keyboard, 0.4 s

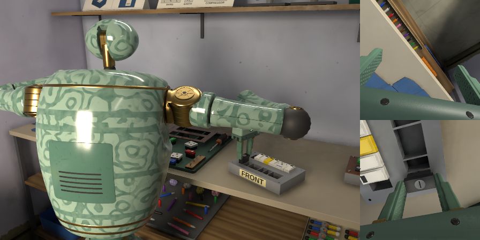R 241 519 1138, -2 100 2, -77 0 -63, 43. L -510 470 1366, 0 100 -1, -98 0 -20, 110. Base. Camera 595, -1 31 95, 100 2 0

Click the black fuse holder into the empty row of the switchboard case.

R> f22 x9
